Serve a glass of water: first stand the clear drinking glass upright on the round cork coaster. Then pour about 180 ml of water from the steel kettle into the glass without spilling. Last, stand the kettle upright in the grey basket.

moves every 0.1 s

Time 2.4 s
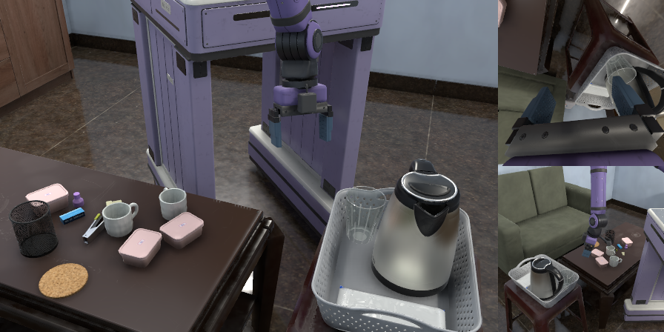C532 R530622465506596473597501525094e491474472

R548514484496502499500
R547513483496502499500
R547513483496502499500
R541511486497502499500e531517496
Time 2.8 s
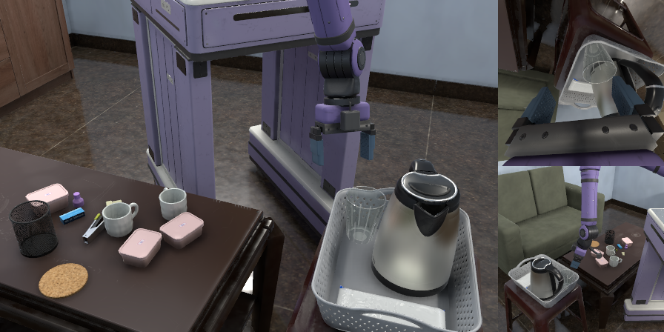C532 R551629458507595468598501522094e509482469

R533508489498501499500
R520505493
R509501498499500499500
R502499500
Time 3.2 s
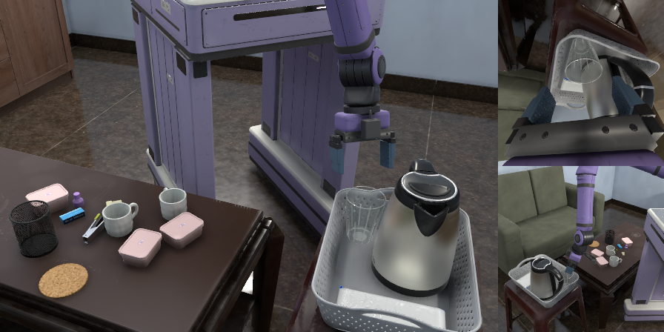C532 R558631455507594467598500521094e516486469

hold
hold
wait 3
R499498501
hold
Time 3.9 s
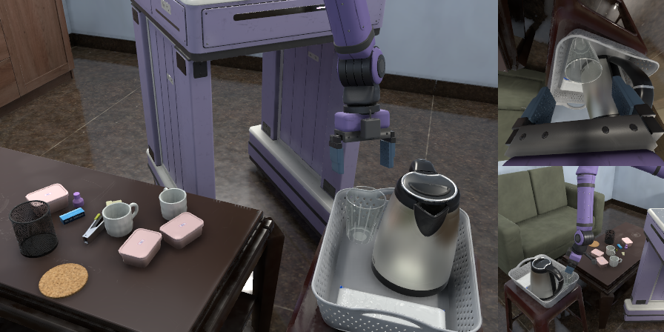C532 R558631455508594467598500521094e515486468

hold
R500500500
R501506496
R503514492
R506523489
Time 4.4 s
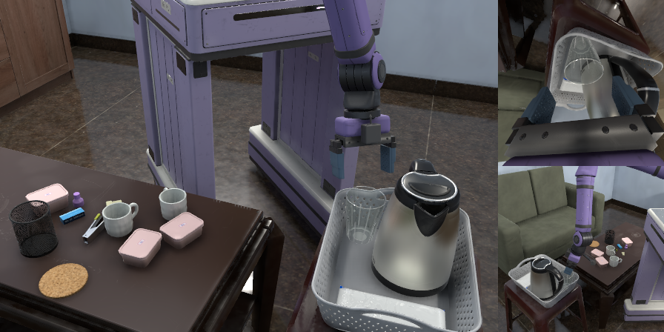C532 R558634453507594467598500521094e516489468

R507528487
R504528490e505530495
R502525493e501528496
R501520497
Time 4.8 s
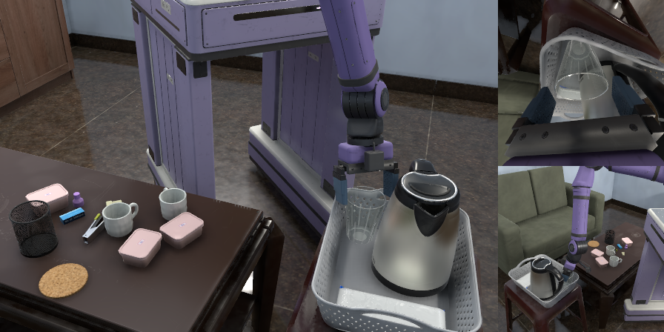C532 R560646449507594467598500521094e519501466

R501515498
R500507500
hold
R500499501
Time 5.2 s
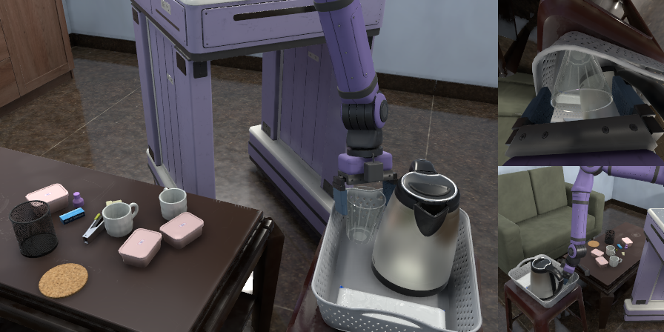C532 R560650448507594467598500521094e519505466

R500499501500500500460
R500499501500500500460
R500499501500500500460
R500499501500500500490
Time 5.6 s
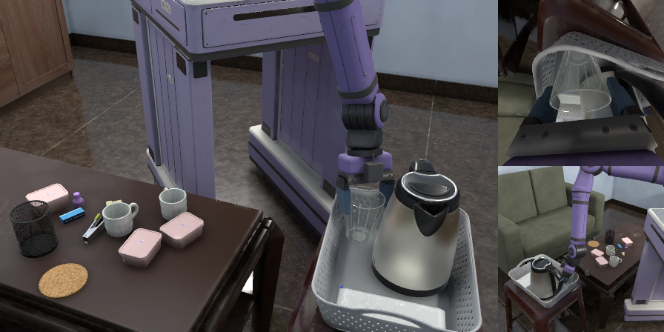C532 R560650448507594467598500521078e519505466

R500499501500500500490
R500499501500500500490
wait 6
R501499501
hold
hold
hold
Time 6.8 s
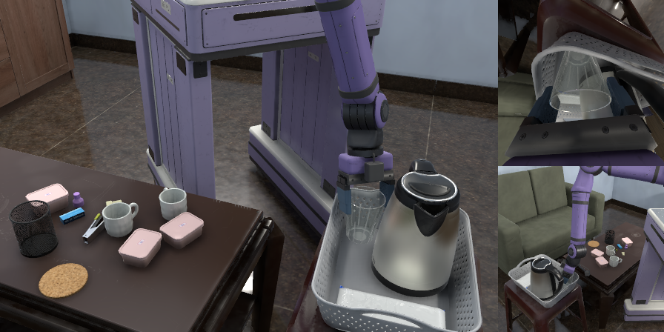C532 R561650448507594467598500521078e520505466

R500487501
R499474502
R499460502e497462505
R498450503e497453509
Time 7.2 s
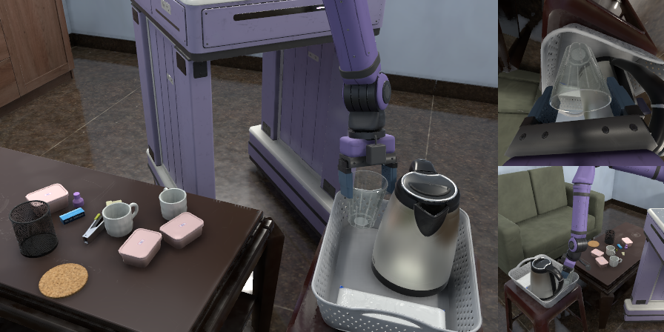C532 R560638449508594467598500521078e519496467

R496445503e498447512
R491447503500502500500e497449515
R477456501499505500500e486458513
R463469499499508500500e474470509
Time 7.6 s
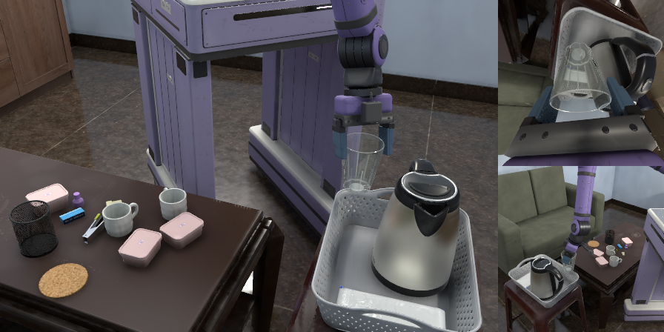C532 R553618449506594466599500517078e516474472

R452486497500511500500e464487503
R447499496500512500500e460499499
R446506497500512500500e459506498
R446506497500512500500e460506499
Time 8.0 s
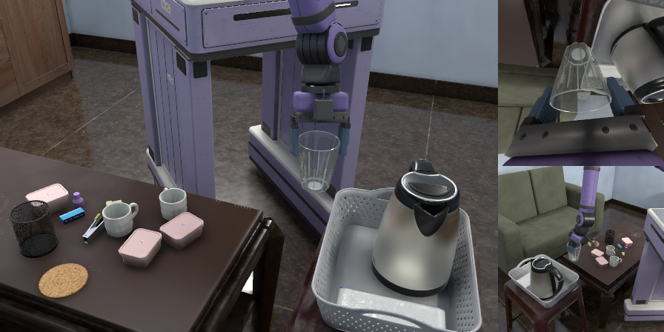C532 R531618447500594466600500499078e499472473

R445506497500512501500e460506501
R447505497500512500500
R447505497500512500500
R447506497500512500500
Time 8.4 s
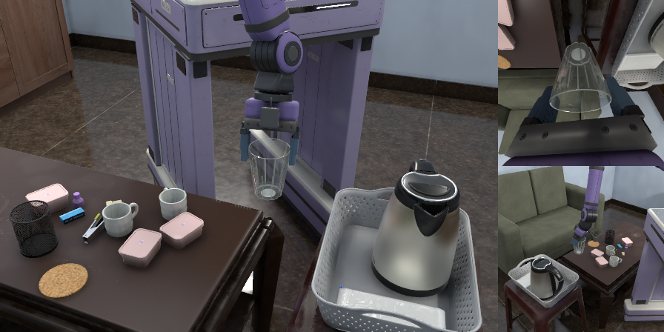C532 R507621446494594467598500481078e482474474

R446506497500512500500e465507506
R446506496500512500500e465507507
R447505497500512501500e468506508
R447505497499512501500e471506508
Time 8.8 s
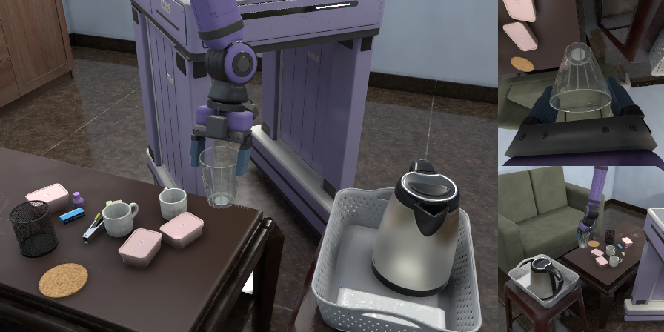C532 R484625443487594468593500463078e467477477

R446505497499512500500e473506508
R447505497500511500500e476506508
R447505497500512500500
R446506497500512500500
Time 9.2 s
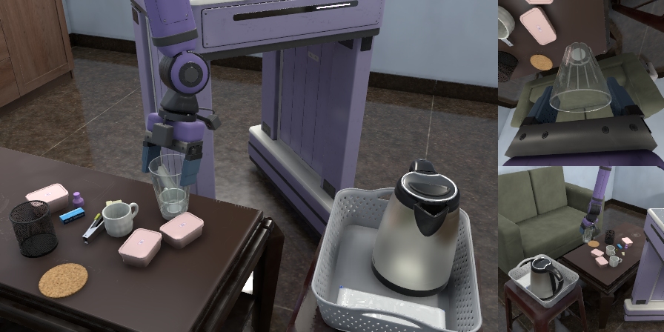C532 R460628442482594471585500448078e456480481

R447507497500512500500
R448509497500512500500
R449513497500511501500e484517503
R450516497499510501500e484521502
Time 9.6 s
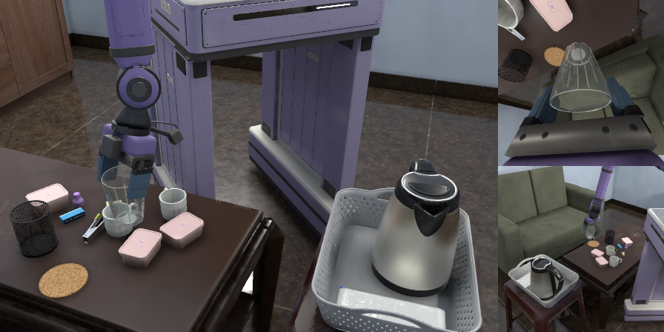C532 R440633440478594474576500435078e449485482

R450520498499510500500e488525499
R454523498500510500500e493529496
R456527498500509500500e497534494
R458530498500508500500e501539493
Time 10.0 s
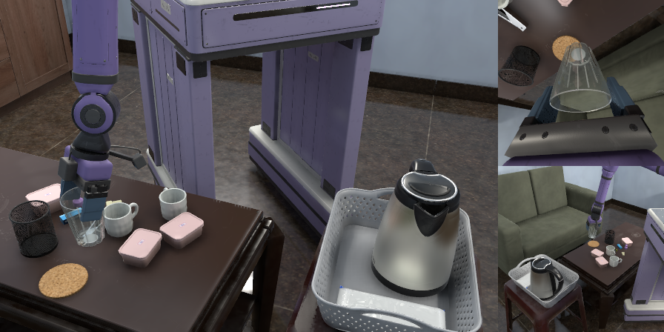C532 R419644438475594478566500425078e446497481

R461532498500508501500
R465532497499507501500
R473526498499505501500
R481517499500504500500
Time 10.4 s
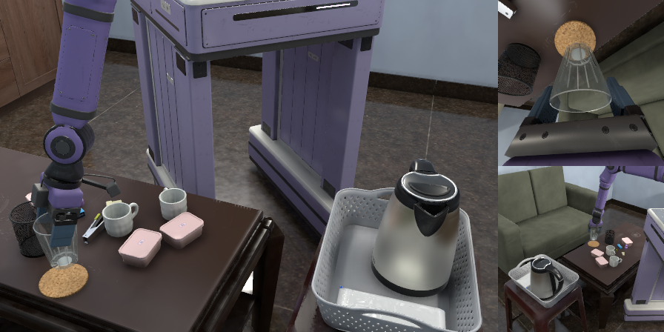C532 R403659437472594480557500418078e448515478

R491508500500502500500
hold
R499498501
hold
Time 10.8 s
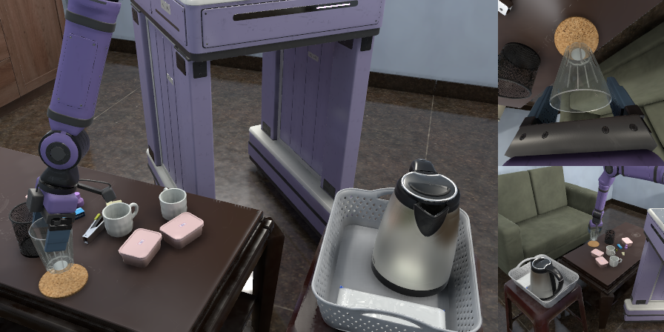C532 R401661437472594481556500417078e451519477

R501498501
hold
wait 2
R500507499
R500515498
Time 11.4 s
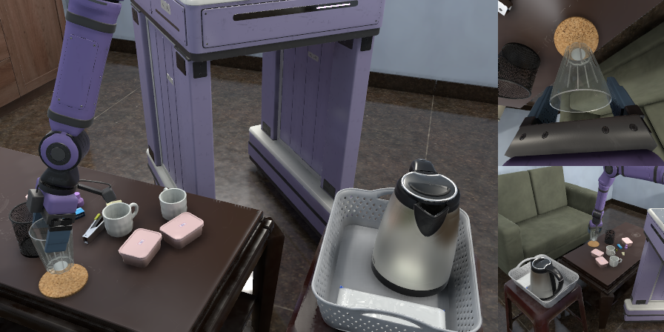C532 R401662437472594481556500417078e451521476

R502519498
R500515499
R501512500
R500508500
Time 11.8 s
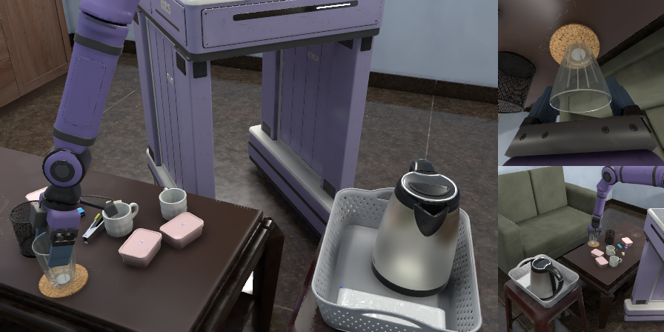C532 R401670436472594481556500417078e454530476

R500504501
hold
hold
R501499501500500500516
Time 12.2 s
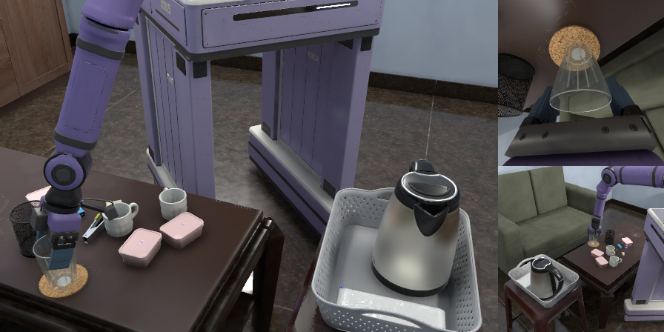C532 R401671436472594481556500417078e454531476

hold
hold
hold
R500492501
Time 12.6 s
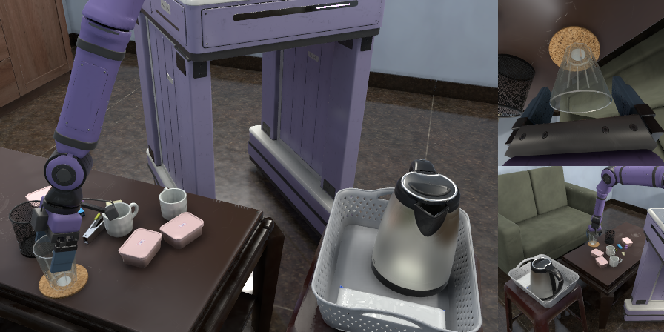C532 R402671436472594481556500417094e455531476

R501481502
R507469503500501498500
R518461505501502496500
R532466507503504492495
